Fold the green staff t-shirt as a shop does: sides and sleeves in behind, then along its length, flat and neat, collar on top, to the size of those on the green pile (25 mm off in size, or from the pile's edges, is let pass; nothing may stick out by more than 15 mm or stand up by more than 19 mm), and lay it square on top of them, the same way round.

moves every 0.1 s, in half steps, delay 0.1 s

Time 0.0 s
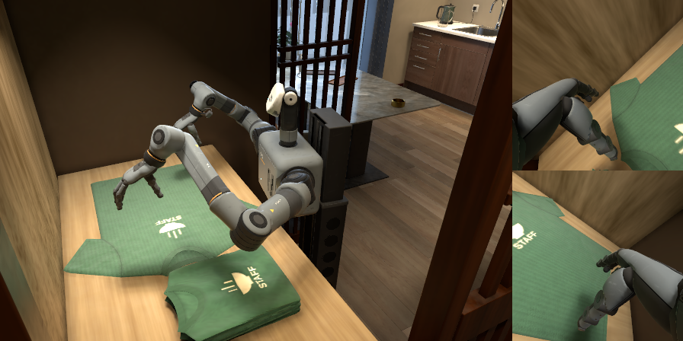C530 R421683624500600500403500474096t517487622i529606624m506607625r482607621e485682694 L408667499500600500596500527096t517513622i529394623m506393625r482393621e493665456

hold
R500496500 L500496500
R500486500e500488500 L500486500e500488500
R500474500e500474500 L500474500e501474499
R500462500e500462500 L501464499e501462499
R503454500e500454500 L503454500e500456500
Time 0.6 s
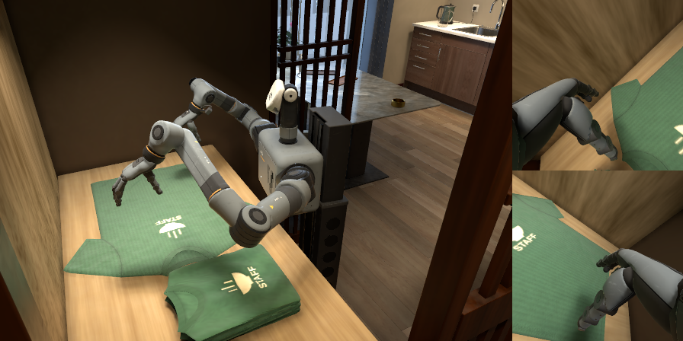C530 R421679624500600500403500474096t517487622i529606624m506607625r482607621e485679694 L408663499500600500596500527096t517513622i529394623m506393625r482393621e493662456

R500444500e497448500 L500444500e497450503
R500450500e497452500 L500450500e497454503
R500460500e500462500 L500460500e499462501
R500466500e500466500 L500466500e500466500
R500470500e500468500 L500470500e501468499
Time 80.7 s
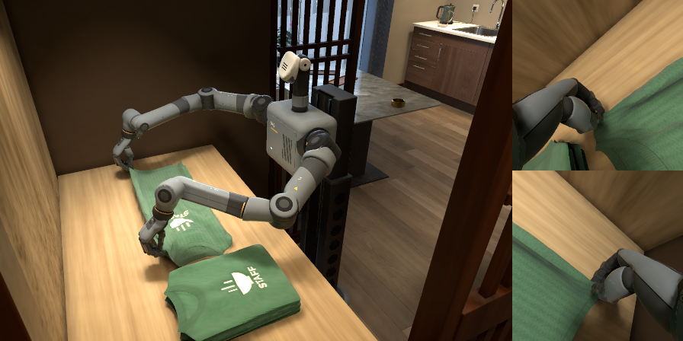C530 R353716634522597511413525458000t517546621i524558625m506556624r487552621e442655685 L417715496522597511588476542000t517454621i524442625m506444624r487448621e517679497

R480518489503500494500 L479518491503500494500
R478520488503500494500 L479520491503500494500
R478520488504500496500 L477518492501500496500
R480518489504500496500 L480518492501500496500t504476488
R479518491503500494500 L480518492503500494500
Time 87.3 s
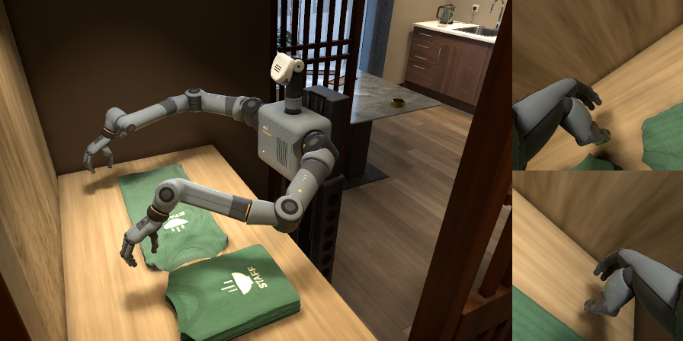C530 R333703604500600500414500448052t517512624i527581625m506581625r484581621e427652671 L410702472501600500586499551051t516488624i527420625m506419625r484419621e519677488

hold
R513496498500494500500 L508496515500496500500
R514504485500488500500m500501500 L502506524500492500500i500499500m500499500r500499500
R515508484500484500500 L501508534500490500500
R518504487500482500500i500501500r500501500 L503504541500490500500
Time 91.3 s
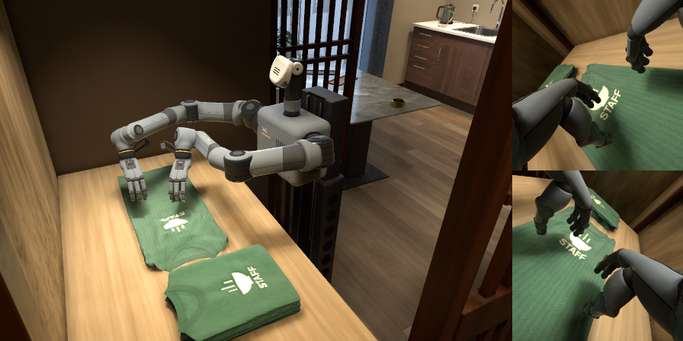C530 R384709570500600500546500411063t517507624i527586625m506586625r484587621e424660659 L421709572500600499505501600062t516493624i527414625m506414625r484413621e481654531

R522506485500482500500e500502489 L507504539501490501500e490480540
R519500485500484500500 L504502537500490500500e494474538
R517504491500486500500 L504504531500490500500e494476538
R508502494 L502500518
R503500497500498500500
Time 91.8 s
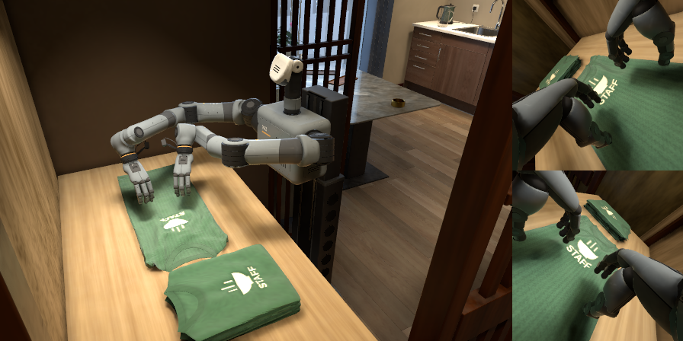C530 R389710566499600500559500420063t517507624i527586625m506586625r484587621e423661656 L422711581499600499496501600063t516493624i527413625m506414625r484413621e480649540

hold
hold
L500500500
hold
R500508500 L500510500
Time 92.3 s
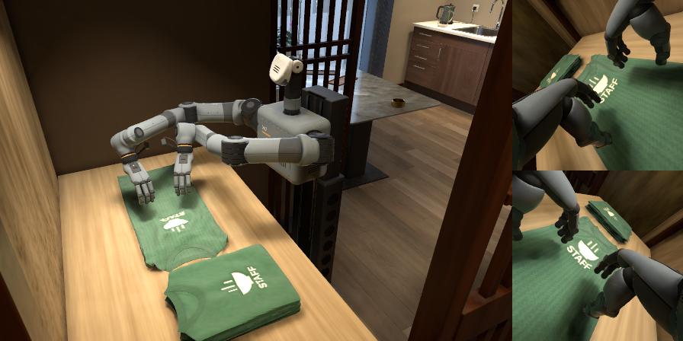C530 R389710566500600500560500420063t517507624i527586625m506586625r484587621e423661656 L422710582499600500496500600063t516493624i527413625m506414625r484413621e480649540

R500520500 L499518499e499492507
R499528499 L499526499e500486508
R497532500 L497530500e500488511
R499536499 L497534500e500502508
R499536499 L497534500501500499500e500510506
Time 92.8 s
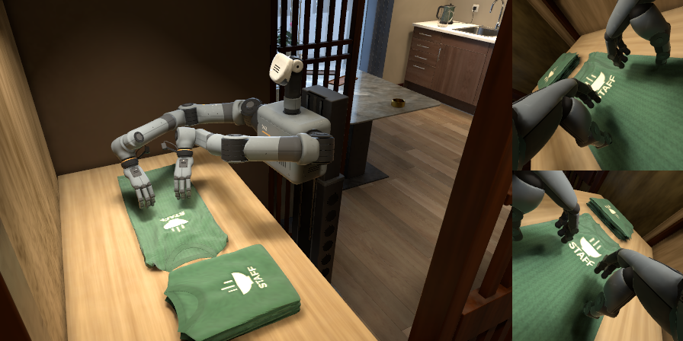C530 R389717566500600500560500420063t517507624i527586625m506586625r484587621e423664655 L422717582500600500496500600063t516493624i527413625m506414625r484413621e479647543

R499536499 L499534499
R499532499 L499530499
R499528499 L500526500
R500524500 L500522500
R500518500 L499518499
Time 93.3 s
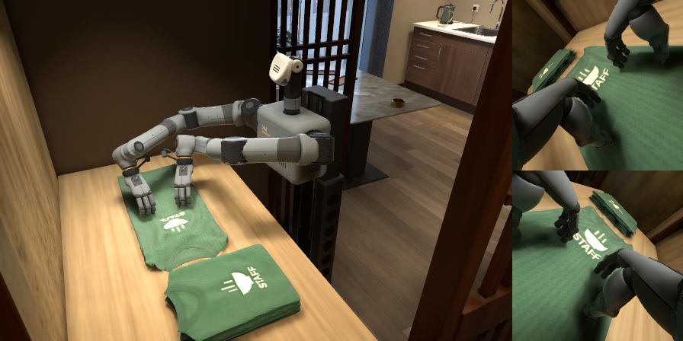C530 R388725566500600500560500420063t517507624i527586625m506586625r484587621e423667654 L421725582500600500496500600063t516493624i527413625m506414625r484413621e479651544

R500512500 L500512500
L500506500
hold
R500500500t500499500m500501500 Lm500499500
hold
hold
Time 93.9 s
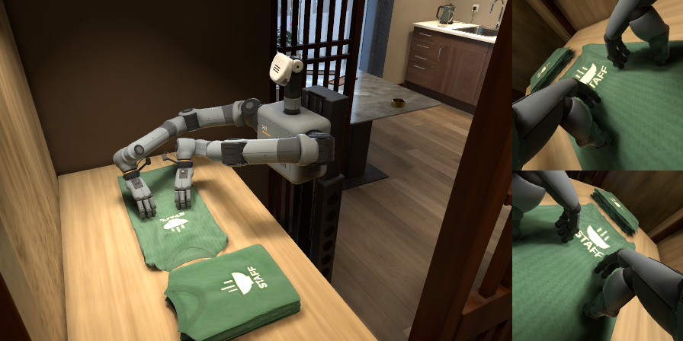C530 R388728566500600500560500420063t517507624i527586625m506587625r484587621e424668654 L421727582500600500496500600064t516493624i527413625m506413625r484413621e479653544

hold
hold
L501502499
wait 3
R500504500 L500504500
R500508500 L500508500t501500500
hold
R500506500501500499500
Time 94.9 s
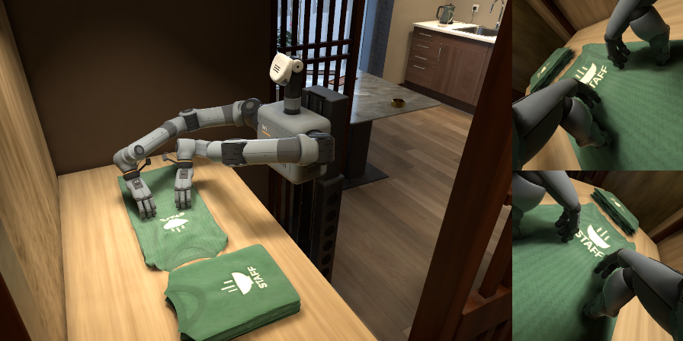C530 R388728566499600499560500420063t517507624i527586625m506587624r484587621e424669654 L421728581500600500496500600064t517493624i527413625m506413624r484413621e479653544

Ri500501500
Rm500501500
Ri500499500r500498500 Lt500498500i500502500m500501501r500501500
Rt500505500i500497500m500499500r501494500 Lt500495500i500503500m500501500r500505500
Rt500509500i500495500m500497500 Lt500490500i500505500m500503500
Rt501512500i499493500m500496500 Lt501487500i500507500m500504500r500505500
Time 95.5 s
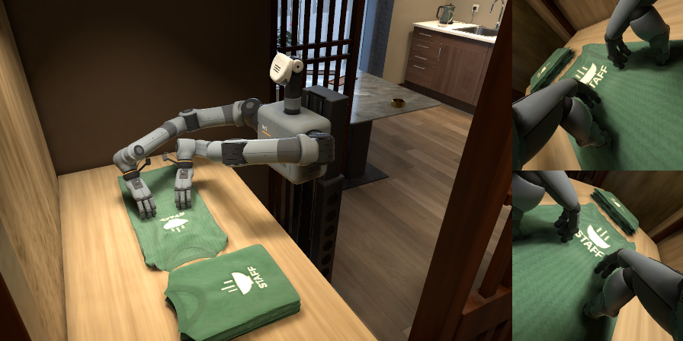C530 R388728566500600500560500420061t517508624i527586625m506586624r484583621e424669653 L421728581500600500496500600061t517492624i527415625m506414624r484416621e479653544

Rt501513499i499492500m500495500r500497500 Lt501487499i499507500m500505500r500504500
Rt501511499i499492500m500495500r500496500 Lt501490499i500506500m500506500r500505500
Rt500507499m500495500r501494500 L499506499t500494499i500504499m500506500r501506500
Rt500503500i500495500m500495500r501494500 Lt500498500i500503500m500505501r501506500
Lm500504500
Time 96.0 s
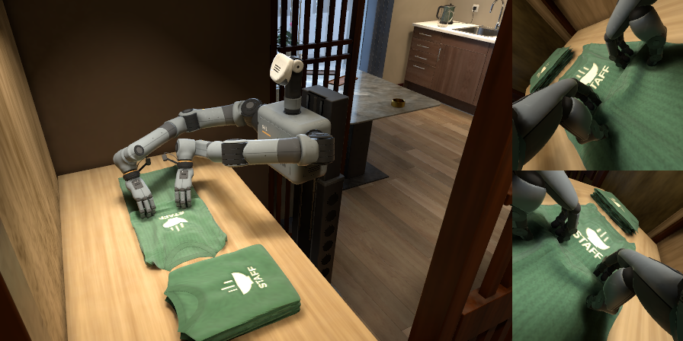C530 R388728566500600500560500420040t517522623i526577625m506579624r485576621e424669653 L421728581500600500496500600040t517479623i526424624m506420624r485424621e479653544

Rt500499500i500498499r500499500 Lt500501500m500502500r500501500
Rt500496501i500501500m500501501r500503500 Lt500504500i500498500m500501500r500497500
Rt500494500i500503500r500505500 Lt500506501i500497500m500500501r500495500
Rt500493500
Rm500502500 Lt500505501i500498500
Rt499498500i500499500m500499500r500499500 Lt500501500i500501500m500502500r500501500
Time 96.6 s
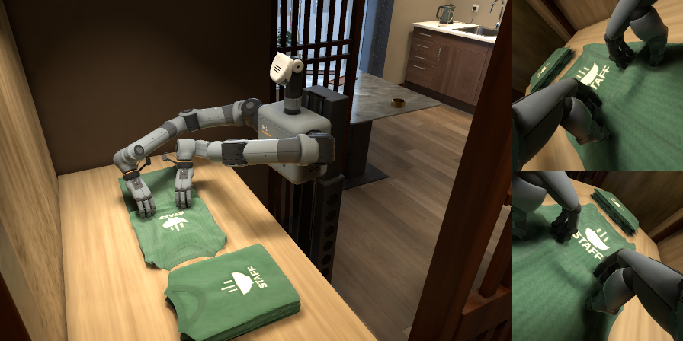C530 R388728566500600500560500420045t517516623i526578624m506578625r485578621e424669653 L421728581500600500496500600045t517484624i526422625m506421624r485422621e479653544

Rt500501500i500500501m500499500r500498500 Lt500499500
Rt500506500i500498500r501494500 Lt500496500m500501500r500504500
Rt500510500i500496500m500498500 Lt500492499i500503500m500502500r500504500
Rt501513499i500494499m500496500 Lt501487498i500506499m500503499r500504500
Rt501516497i499491498m500494499r500498500 Lt501482496i499510498m500506499r500503500
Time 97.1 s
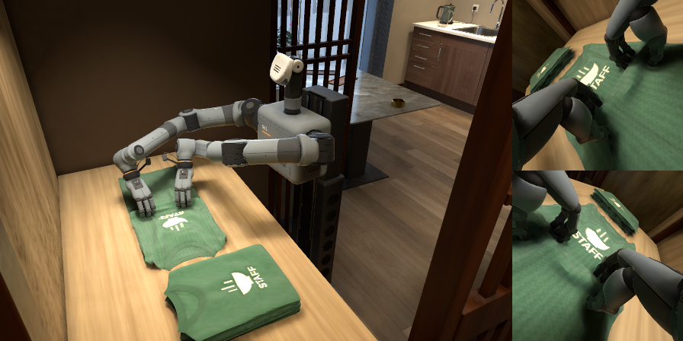C530 R388728566500600500560500420035t517523623i526575625m506576624r485572621e424669653 L421728581500600500496500600037t517478623i526426624m506423624r485427621e479653544

Rt501514497i499490498m500494499r500497500 Lt501481496i499510498m500507499r500503500
Rt500508498m500495499r500496500 Li499508499m500507500r500503500
Rm500496500r500495500 Li500506500m500506500r500504500
Rt500500501i500497500m500497500 Lt500497500m500505500r500505500
Rt500501500m500497500r500497500 Lt500499500m500504500r500505500
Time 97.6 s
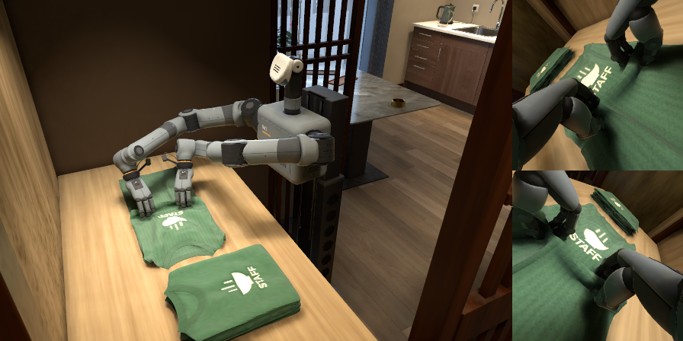C530 R388729566500600500560500420016t518535621i525566623m506569623r486567621e424669653 L421728581500600500496500600012t518462620i525435623m506430623r486432621e479653544

Rt500504499i500496500m500496500r500497500 Lt500500501m500504500r500504500
Rt500506498i500495499m500496499 Lt500499500m500504500r500503500
Rt501508498i499494499m500495499r500498500 Lt500498500i500503500m500504500r500503500
Rt501510497i499493498m500495499r500498500 Lt501495499i500504500m500504500
Rt501514495i499491497m500494499r500498500 Lt501489497i499508498m500506499r500502500
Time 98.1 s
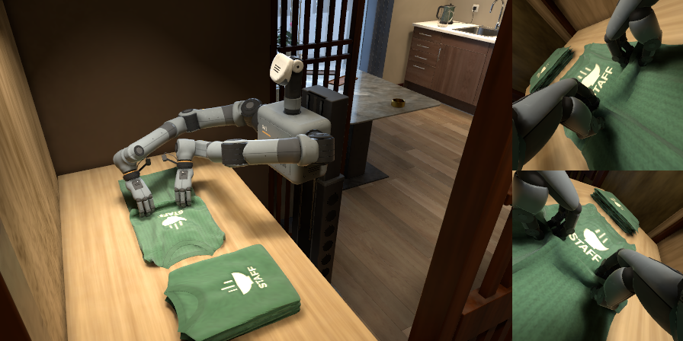C530 R389729566500600500560500420007t518540620i525562623m506564623r486563621e424669653 L421728581500600500496500600011t518462621i525437624m506433624r486437621e479653544

Rt502516494i499489497m500494499r500497500 Lt502486495i499510497m500507498r500502500
Rt502516493i499488496m500493498 Lt502485494i499511496m500507498r500503500
Rt502518492i499487496m500493498r500497500 Lt502483492i499513495m500507498
Rt502519491i499486495m500492498 Lt503480491i499514495m500507498
Rt502520491i499485495r500498500 Lt503479490i499515495m500507498r500502500
Rt502521490i499484495m500492497r500498500 Lt503478490i499516495m500508498
Rm500491497r500498500 Lt503478489i499517494r500503500
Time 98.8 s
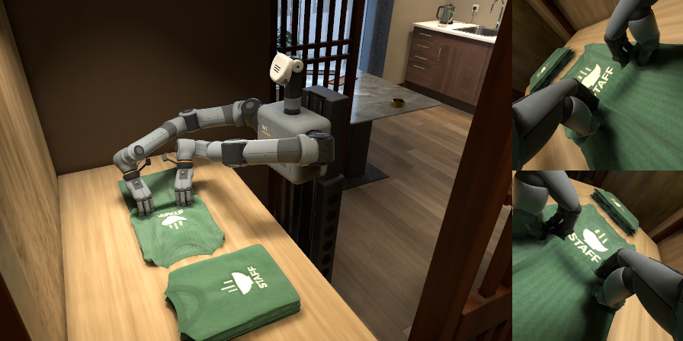C530 R389728566500600500560500420003t518541621i525560624m506561624r486558621e424669653 L421728581500600500496500600004t517459621i525439624m506438624r486441622e479653544

Rt503522489i499483494r500498500 Lt503477489m500509497
Rm500491497r500498500 Lt504476488i499518493r500503499
Rt503523489m500490497
hold
Ri499483493r500498499 Lr500502500
Rt503524488m500490496 Lm500509497
Ri499482493
Rr500499500
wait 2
R500494497 L503496500
R501482493 L505484494r500502499
R505472483 L509472484t504475488m500509496
R512466473e497482489 L513466474e505460474
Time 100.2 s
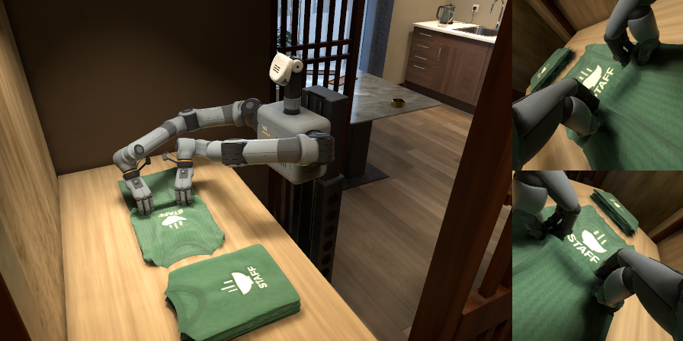C530 R389726565500600500560500420003t518541621i525560624m506560624r487556621e423668653 L422726580500600500496500600004t517459621i525439624m506439624r487443621e479651541

R516464468r500499500 L515464470e508446474
R515464470 L516464471i498519493r500502500e508456474
R512464470 L516464471e510466469
R512464470 L513464471m500510496e513460471
R512464470 L513466471t504474487e515450481
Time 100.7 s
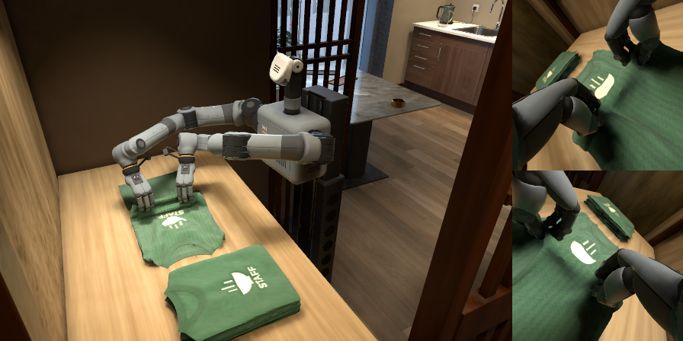C530 R392716557500600500560500420003t518541621i525560624m506560624r487555621e422663648 L426716572500600500496500600003t517459621i525439624m506439624r487444621e482639533

R512464470t503525488 L516464471e517444485
R513466471 L516464471e518446487
R515464470 L516464471e519456482
R513466471m500490496 L516466471
R510468471 L513468474
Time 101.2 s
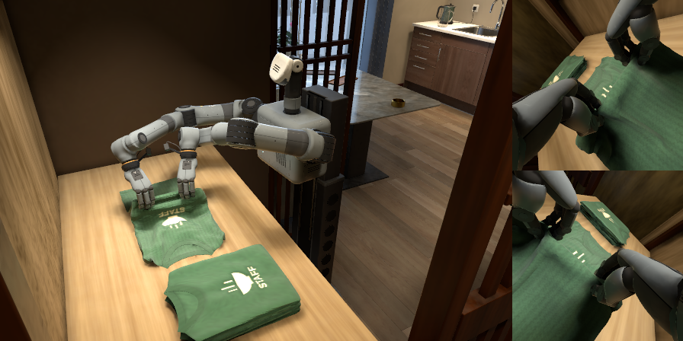C530 R396707549500600500560500420003t518541621i525560624m506560624r487555621e422660643 L430706564500600500496500600003t517459621i525439625m506439624r487444621e488626528

R507480481 L508480483
R503492494r500499500
hold
L500500503
L501500501
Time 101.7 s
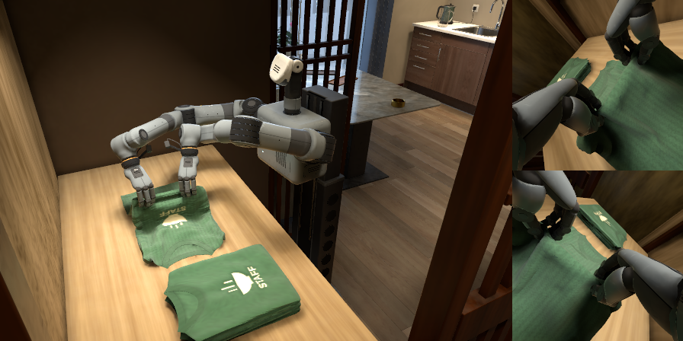C530 R397703546500600500560500420003t518541621i525560624m506560625r487555621e422659641 L431703562500600500496500600003t517459621i525439625m506439624r487444621e489624526

hold
hold
hold
R505486486 L507486487
R512472473 L515472473
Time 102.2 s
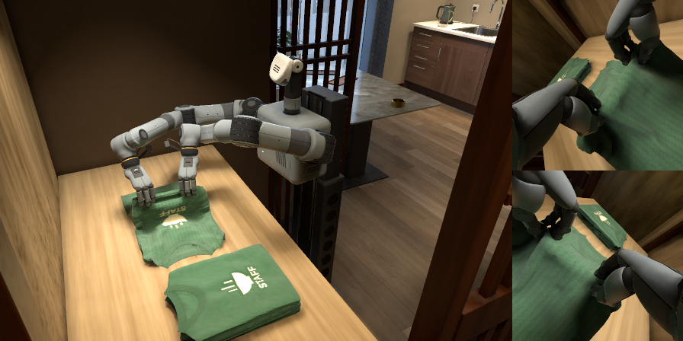C530 R397703546500600500560500420003t518541621i525560624m506560625r487555621e422659641 L431703561500600500496500600003t517459621i525439625m506439624r487444621e489624526

R517464464 L519464465
R517464464 L519464465e528464482
R516464466 L517466467e531454491
R513466468 L516466468e531462485
R515466467 L516466468e529474478
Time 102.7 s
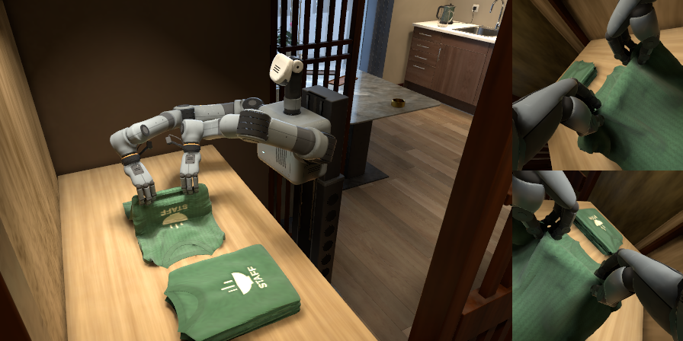C530 R402694536500600500560500420003t518541621i525560624m506560625r487554621e422655633 L436694552500600500496500600003t517459621i525439625m506439624r487444621e498614519

R515468467 L516466466
R516466466 L516466466
R515466467 L517466467
R516466468 L516466468
R515466467 L516466468
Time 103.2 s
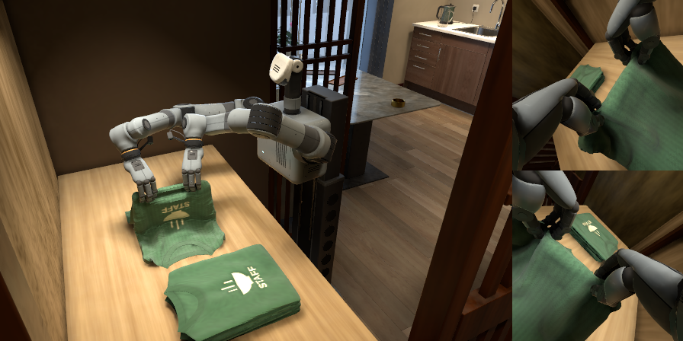C530 R406685527500600501560500420003t518541621i525560624m506560625r487554621e424651624 L440684543500600500496500600003t517459621i525439625m506439624r487444621e506610512

R515464467 L516466468
R516468468 L518470470
R511480480e508482483 L511482480
hold
L500498503
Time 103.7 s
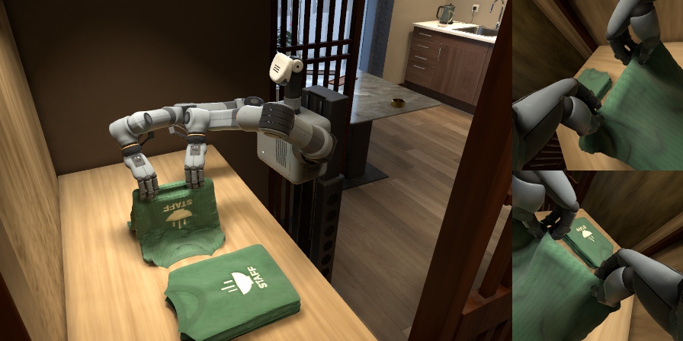C530 R410677520500600501560500420003t518541621i525560624m506560625r487554621e426646618 L443677536500600501496499600003t517459621i525439625m506439624r487444621e512608508

hold
hold
hold
hold
hold
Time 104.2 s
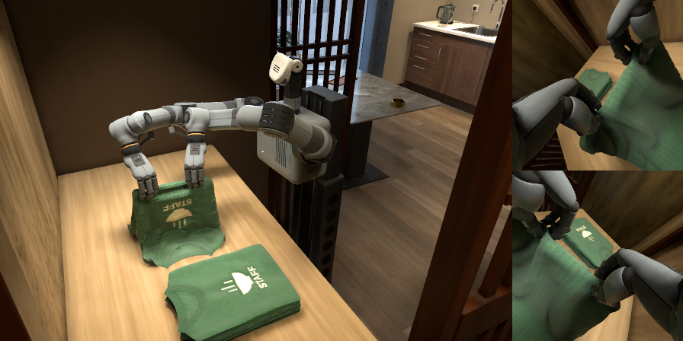C530 R409678520500600500560500420003t518541621i525560624m506560625r487554621e426646618 L443677536500600500496500600003t517459621i525439625m506439624r487444621e512608508

R499494501e499494501 L500494503e500490503
R499484501e499484501 L500484503e500480503
R500472500e499472501 L501472501e500470503
R500462500e500464500 L503462500e501462501
R500452500e500456500 L503452500e503458500
